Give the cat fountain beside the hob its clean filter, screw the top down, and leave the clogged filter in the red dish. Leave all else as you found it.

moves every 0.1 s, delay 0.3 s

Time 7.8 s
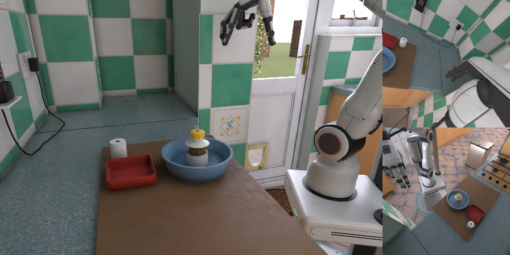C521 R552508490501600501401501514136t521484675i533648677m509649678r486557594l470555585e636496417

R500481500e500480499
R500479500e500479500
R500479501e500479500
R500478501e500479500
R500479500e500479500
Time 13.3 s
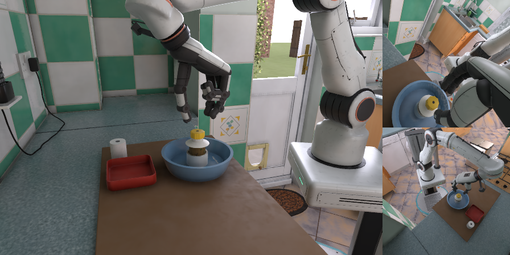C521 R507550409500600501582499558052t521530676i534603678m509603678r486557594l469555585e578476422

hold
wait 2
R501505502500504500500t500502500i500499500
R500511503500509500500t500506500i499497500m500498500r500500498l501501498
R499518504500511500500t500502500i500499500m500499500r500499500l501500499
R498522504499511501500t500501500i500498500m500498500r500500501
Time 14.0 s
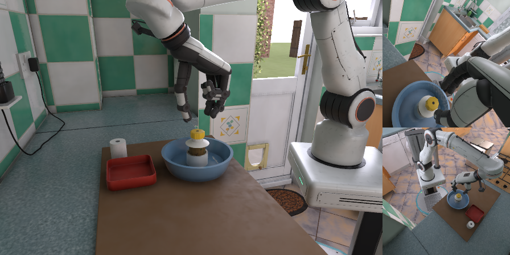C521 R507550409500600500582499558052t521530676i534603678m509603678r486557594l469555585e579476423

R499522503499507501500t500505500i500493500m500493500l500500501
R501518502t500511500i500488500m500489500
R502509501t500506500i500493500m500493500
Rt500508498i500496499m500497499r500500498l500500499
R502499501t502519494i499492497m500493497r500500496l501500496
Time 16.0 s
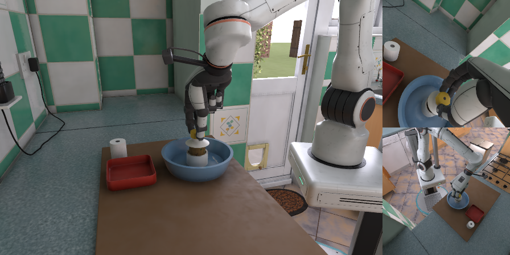C521 R506563411501600500469500595026t521543676i534591678m508590676r486559580l469559573e605465430

R501499501499461501500t503527492i498486496m500488496r500501499
R501499501499468501500t501512497i499494498m500495498
R501498500500476502500t500500499i500501500m500500499r500499500
R501498500500492502500t500499500m500501500
R501498500499508501500t500499500i500501500m500501500
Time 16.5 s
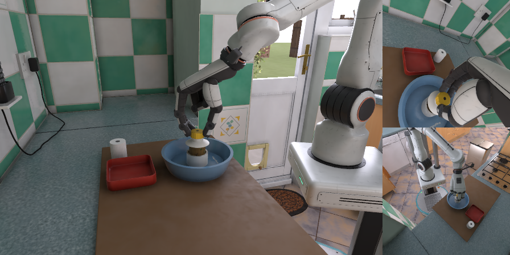C521 R506563411501600500407501537026t520543676i534590678m508591677r485561579l469560572e628464442

R500499500499522500500t500498500i500502500m500502500
R500499501500534500500t500497500i500504500m500503500
R500500501500542500500t501494500i499505500m500506500r500500505l501498505
R500500500501547499500r500498505l500498504
R500500500501550499500t501497501m500502501r500498510l501497508
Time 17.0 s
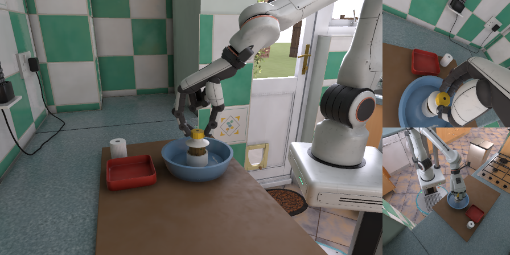C521 R507563411500600499405500532032t519541676i534593678m508594677r486560580l469560572e630464443

R499500500501552499500t501499501r500498507l500500505
R500501501500554498500r500499506l500501504
R500501501500554498500r500500503l501500502
R500501501500554498500r500500503
R500501501500554498500l501499501
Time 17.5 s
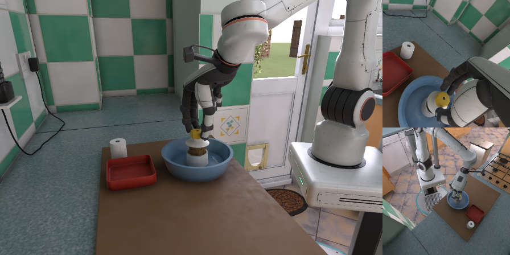C521 R506562411498600499464500593043t520535677i533598678m508599678r486558590l469556581e609465432

R501501502500554498500l500499502
R501500502500554499500
R501500501499553499500t500506500i500496500m501495500
R501500501499553499500i500490500m501490500
R500500501499546499500t500505500i500496500m500495500l501500500
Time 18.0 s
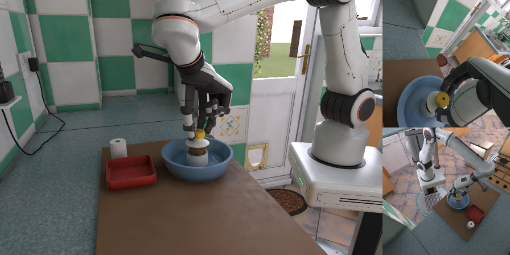C521 R506562411499600500561500580043t521534677i533598678m508599678r486557594l470556583e583474422

R501499502499533499500t501500500i500495500m500495500
R502499502499518500500t502509498i500497499m500497499r500500499
R502499501499508500500t503523493i499490497m499490496r500500496l500500497
Rt504536488i498486495m499486493l501500496
Rm499486494r500500496l501501496
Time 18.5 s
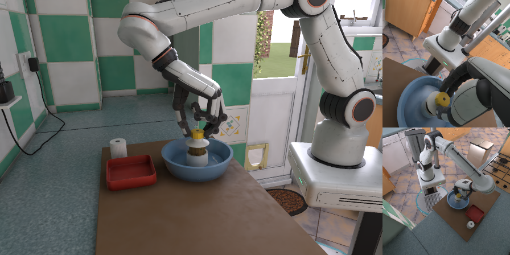C521 R506563411500600501600499506032t520539677i534592678m509591678r486557594l470556584e572479427

Ri498486496m499486494r500500496l501501496
R502498501500497500500t505532490r500500496
R502499501500490500500t505530490i498487496m500487495r500501496l500501497
R502500501500478500500t504528491i498488496m500488495r500501496l500501497
R502500501500463500500t503526492i498489497m500490496r500501496l500501497
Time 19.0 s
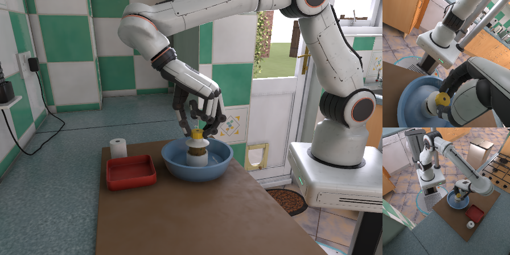C521 R506563411500600500600500499026t520541676i534589677m508589677r486557588l470557579e572479428

R502500502500453500500t503525493r499501496l500501497
R502500502501450501500t502524493i498490497m500491496l500501497
R502500502501449501500t502523493m500491497r499502498l500501498
R501500502501448500500m500492497
R501500502501450500500i499491497r500502499
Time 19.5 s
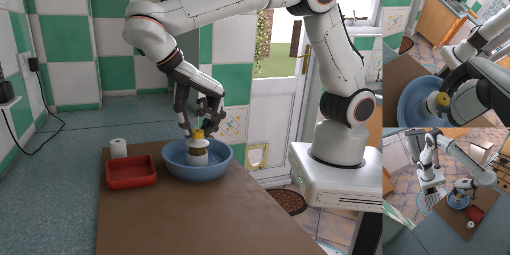C521 R506563411500600499587500549027t521541676i534589678m509588677r486558582l469558574e575477423

R501500501501450501500
R501500501501449501500
R500500502500449501500t501524493i498489497m500491496r500501499
R500500502500449501500t501525492m500490496
R500499501500450501500
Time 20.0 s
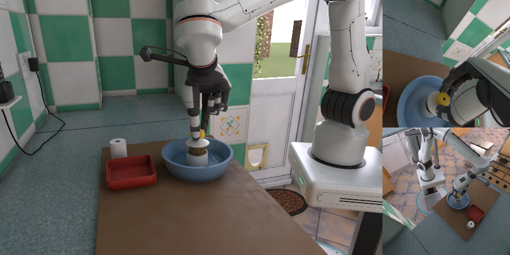C521 R506563411500600500509500600027t521541676i534590677m509589677r486560580l469559572e595468425

R500499501500450501500
R500499501499452502500
R500499501499458502500
R501499501499464501500
R500499501499470501500
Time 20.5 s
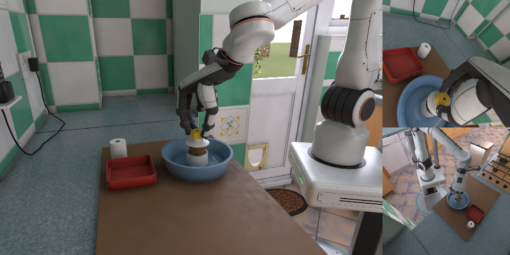C521 R506563411502600501423501564027t521541676i533590677m509589677r486561579l469559572e620464439

R500499500498476501500
R500499500498479501500t500514496i499493498m500494498
R500498501499481501500t500501500i500499500m500499500
R500497501t501499500i500501500m500501500
R500498500499504500500t501499500i500502500m500502500
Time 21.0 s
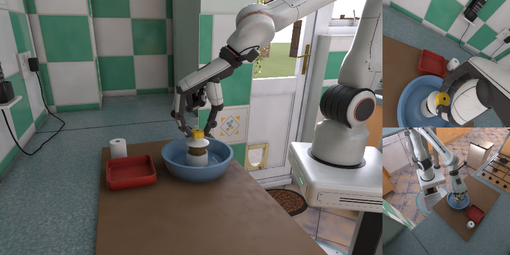C521 R506563411501600501400501504027t521541676i533590678m509589677r486561579l469559572e632464443

R501498500499515500500t500499500i500502500m500502500
R501499500500520500500t500499500i500503500m500502500
R500500500501523500500t500495500i500505500m500507500r500499502l500499502
R500500501501526500500t500496500i500505500m500508500r500497509l501497508
R500499501500532500500m500505500r500499507l501498505
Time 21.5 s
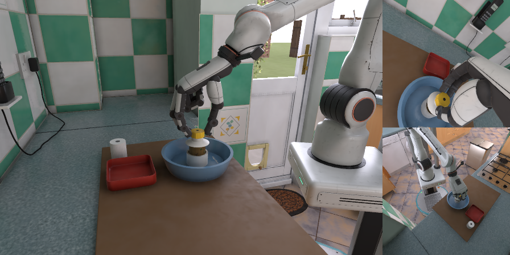C521 R506562411500600499400500497032t521539677i533592678m509592678r486561579l469559572e634465443

R500500501500540500500m500501500r500499503l502497505
R499500500501546499500m500499500r500500503l501498504
R499500500501549499500t501500500
R499500501501550499500r500500503
R500501501501551499500r500500503l500500502
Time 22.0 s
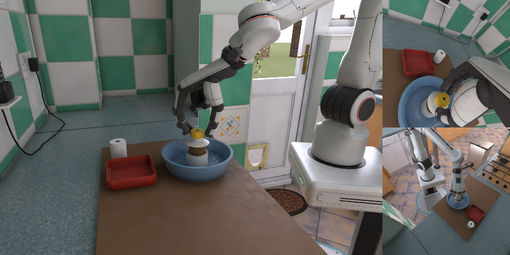C521 R506562411500600498414500551043t521535677i534598678m509600678r486559587l470556579e626464442

R500501501501551498500
R500501501501551498500r500499502l500501502
R500500501501552498500r500499502
R501500501500551499500
R501501502500551499500
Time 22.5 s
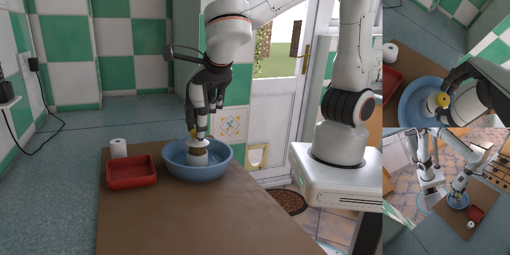C521 R506562411499600499490501599043t521534677i534598678m509599678r486558592l470554583e601466428

R500501502500552499500
R500500502500551499500t500505500i500496500m500495500
R501499502499550499500t500510500i500490500m500494500
R501499502499545499500t500504500i500496500m500495500
R501499502499533500500t500499500i500495500m500495500
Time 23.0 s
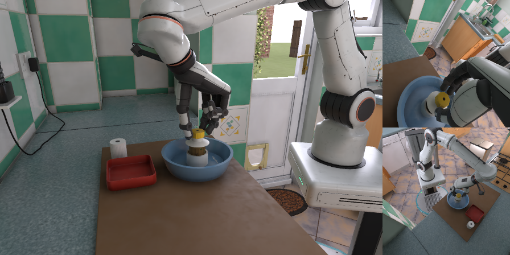C521 R506562411499600501577500564043t521534677i534598678m509599678r486557593l469555585e578476422

R502499501500519500500t501505498i500498499m500498499
R502499501500508500500t502520495i499491498m500492497r500500497l501501497
Rt503533489i498486495m499487494r500500496l501501496
Rt504536488i497483495m499485494r500500496
Rt504536487r500500496l501501496
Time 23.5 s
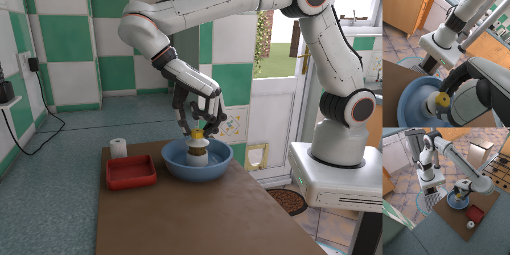C521 R506562411500600501600500501031t521539676i534591678m509591678r486557593l469555585e572479428

R502499501500497500500r500500496
R502500501500490500500t504533489r500501496l501501497
R502501501500478500500t504531490i498485495m500487495r499501496l500501497
R502501501500463500500t504529491i498486496m500488496r499501496l500501497
R502501501500453500500t503527492i498487496m500489496r499501496l500501497
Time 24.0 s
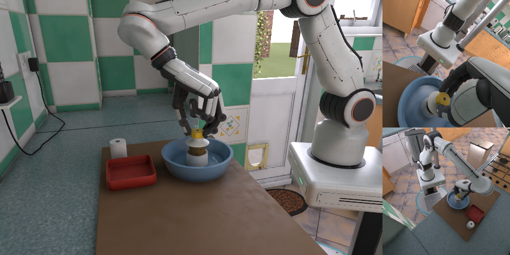C521 R506562411500600500600500500026t521542676i534590678m509590677r486557587l470557578e572479428

R502501501501449500500t503526492i498488496m499490496r500501497l500501497
R502501501501448501500t502524492m499491496r500502498
R501501501501449501500t502524493i498489497r500502498
R501501502501449501500t502525493i498488497l500500499
R501501501501449501500t502527491i498487496m500490496r499501499
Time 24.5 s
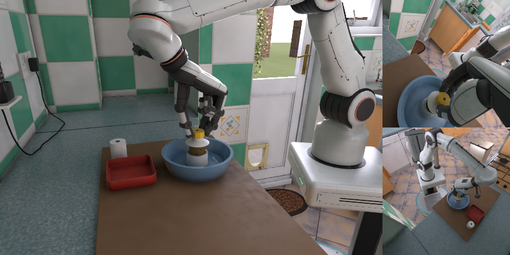C521 R506562411500600499576500564027t521542676i534590678m509590677r486559581l469559574e578476422

R501501501501449501500
R501501501501450501500t502527492
R501500501501449501500
R501500501501449501500
R500500501500450501500
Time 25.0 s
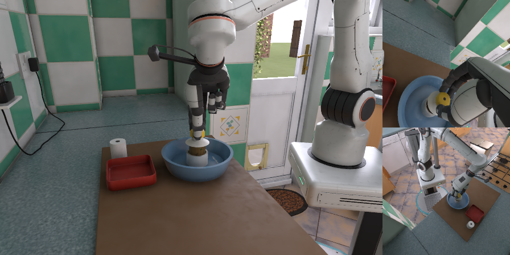C521 R506562411500600499492501600026t521542676i534589678m508590677r485561579l469559572e600467427

R500500501499452501500
R501500501500455502500
R501500501500463502500
R500500501499470501500
R500500501499476501500
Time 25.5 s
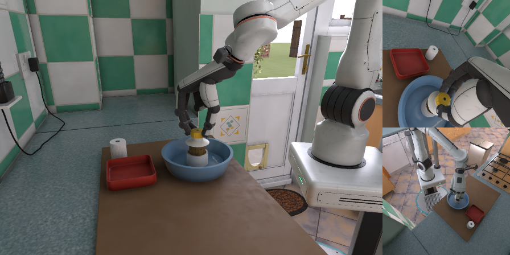C521 R506562411502600500414501552026t520542676i534590678m508590677r485561579l468559572e624464441

R500500501499479502500t502515496i499493498m500494498
R500499501499481501500t500501500i500499500m500499500
R500498501500489501500t500499500i500501500m500501500
R500499500500503501500t500499500i500501500m500501500
R501499500499515500500t500499500i500502500m500502500
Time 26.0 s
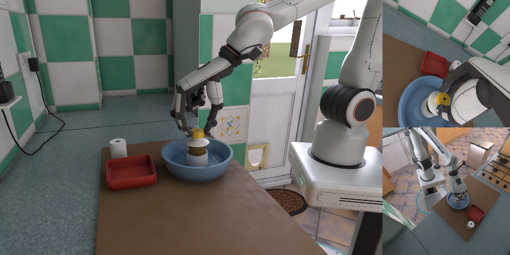C521 R506562411501600500400501498027t520542676i534590678m508590677r485561579l468559572e633464443

R500499501499521500500t500498500i500503500m500503500
R500500501500524500500t500495500i500506500m500506500r500498503l500499502
R500500500501527500500r500497509l501497508
R500499500501532500500t501497500r500499507l501498505
R500500501501541499500m501501500r500499504l502497505
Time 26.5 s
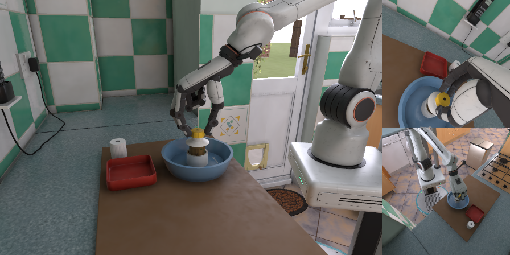C521 R506562411500600499400500507033t521539677i534593678m508593677r485561579l468559572e633464443

R499500501501548499500i500501500r500500503l501498504
R499500500501551500500
R499500500501550499500r500500503l501500503
R500501501501552498500r500500503
R500501501501553498500r500500503l501501502
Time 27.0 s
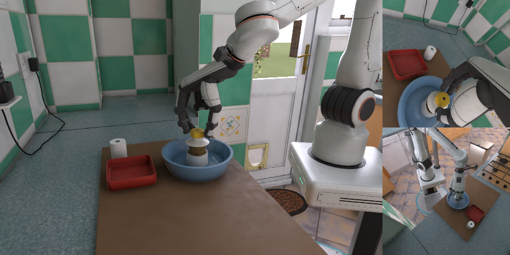C521 R506562411500600499428501569043t521535677i534598678m509599678r486558588l470555580e620464439

R500501501501554499500
R500501501500554499500r500499502
R501501502500554499500
R501500502499553499500
R500500501499553499500
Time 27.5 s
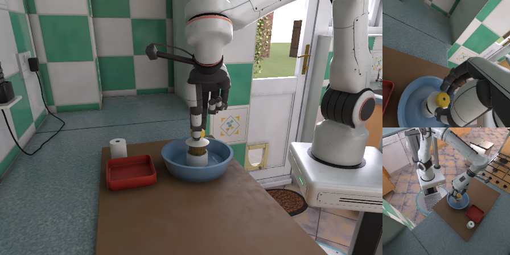C521 R506562411499600500517500598043t521534677i534599678m509599678r486558593l470555584e594469424

R500500502499554499500t500503500i500497500m500497500
R501500502499553499500t500505500i500491500m500492500
R502499501499547499500t500505500i500495500m500495500
R501498501499535499500t500504500i500495500m500495500
R501498502499523500500t499500500i500497500m500496500
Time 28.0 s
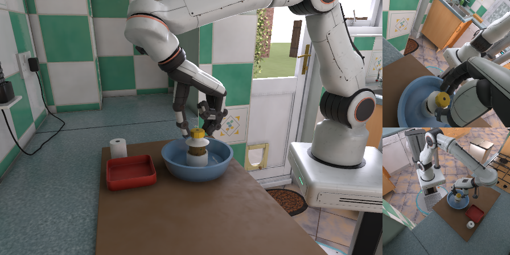C521 R506562411499600501593500537042t521535677i534598678m509598678r486557594l470555584e574478424

R502499501499511500500t501513497i499493498m499494498r500500498l500500499
R502499501t503527492i498488496m499489495r500500496l500500496
Rt504536487i497485495m499485493r500500496l501500496
Rt504533488m499486494r500500496l501501496
R502499501500499501500t504534488i497484495m499485494r500500496l501501496
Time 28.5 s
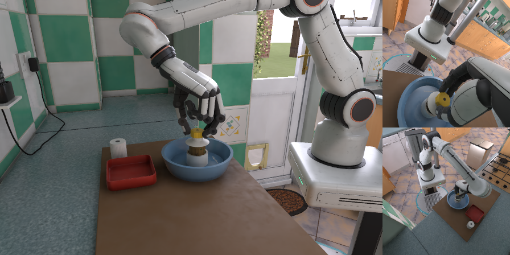C521 R506562411501600501598499481029t521539677i534590678m509591678r486557594l470555584e572479430

R502499500500492501500t504533489r500501496
R502500500500482500500t504531490i498485496r500501496l500501497
R501501500500470500500t503529490i498486496m500487495r500501496l500501497
R501501501500460500500t502527491i498487496m500489496r500501496l500501497
R502501501501453500500t502525492i498488496m500490496r500501497l500501497
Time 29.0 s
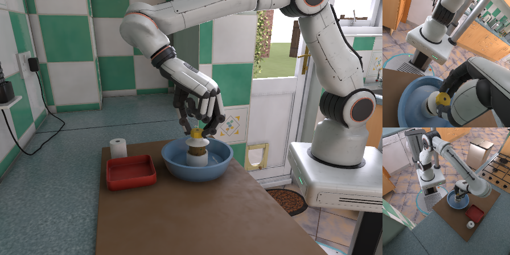C521 R506562411500600500599500486026t521542676i533589677m508590677r486557586l470556578e572479429

R501501501501451500500t502524493r500501497l500501498
R501501501501451500500t501523493i499489497r499502498l500501499
R501501501501451501500l500501499
R501500501501451501500t501524493r499502499
R501500501501450501500
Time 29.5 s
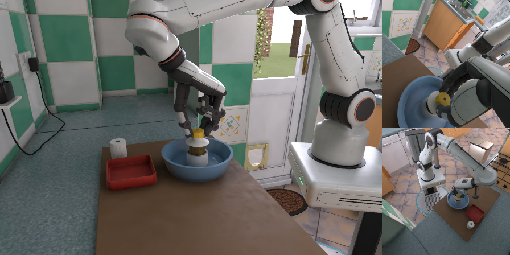C521 R506562411500600499582500557027t521541676i533589678m508590677r486558581l469558573e577477423

R501500501501451501500
R501500501501452501500
R501500501500452501500
R501500501500451501500
R501500501500452501500t502523493i498490497m500491497
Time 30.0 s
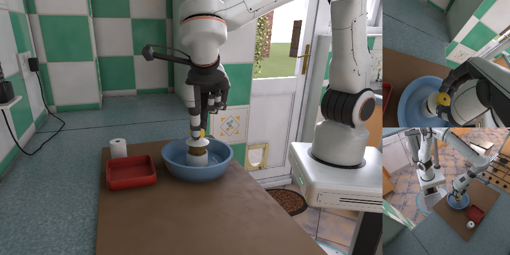C521 R506562411500600500503500600027t521541676i534589678m508589677r485560580l469559572e597468426

R501500501500453501500
R501500501500455501500
R501500501499458501500
R501500501499465501500
R501500501499471502500
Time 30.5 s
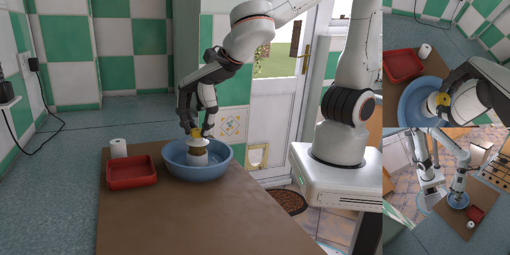C521 R506562411501600500423501564027t521541676i534589678m508590677r485561580l469559572e620464439

R500500501499477502500
R500500501499480501500t501517496i499492498m500493498
R500499501499481500500t500505499i500498499m500498499
R500498501499485500500t500499500i500501500m500501500
R500498501499499500500t500499500i500501500m500501500
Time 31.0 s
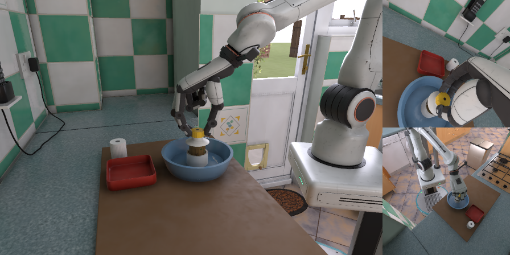C521 R506562411500600501400500506027t521541676i534589678m508590677r485561580l469559572e633464443

R500498501499513500500t500499500i500502500m500502500
R501499500500518500500t500498500i500502500m500503500
R501499500501520500500t500494500i500507500m500506500r500499502l500499502
R500500501501523500500t500495500r500499505l501498505
R500500501500527500500t500498500r500499505l502496506
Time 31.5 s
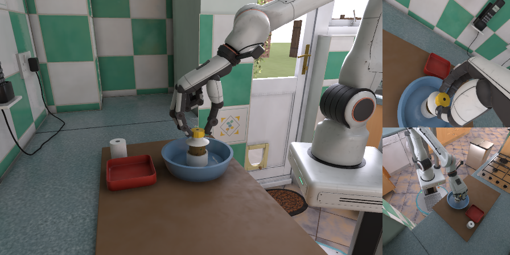C521 R506562411501600499400501495031t521539677i534591678m508592678r485561580l469559572e633465443

R500500501500534500500m501502500r500498509l501498507
R499500500501540500500
R499500500501544499500r500499507l500501504
R500500500501547499500r500500503l501500502
R500500501501549499500r500500502l501500502
